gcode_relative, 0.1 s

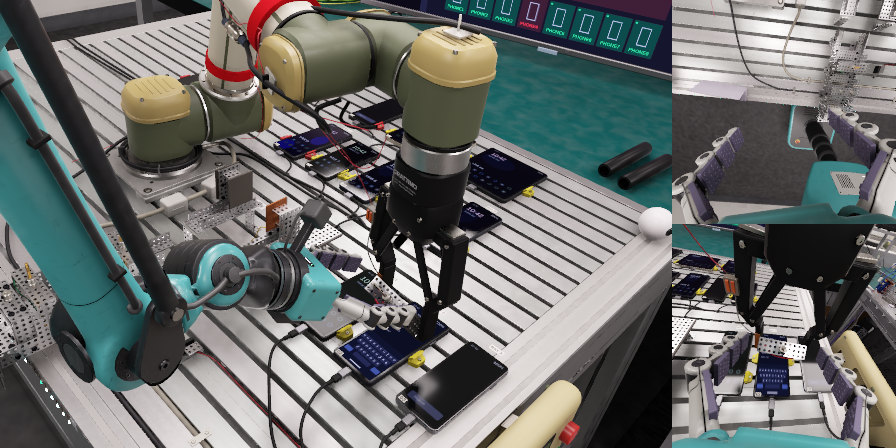R 739 -145 135, 87 -14 -47, -16 -99 0, 98. L 462 339 298, 0 0 -100, 31 -95 0, 116. Camera 266 -510 662, 59 55 -59, 72 -69 7

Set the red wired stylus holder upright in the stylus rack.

T1 G91 G1 X5.8 Y-0.8 Z-9.7 A0.4 B1.2 C0.0 S97.9
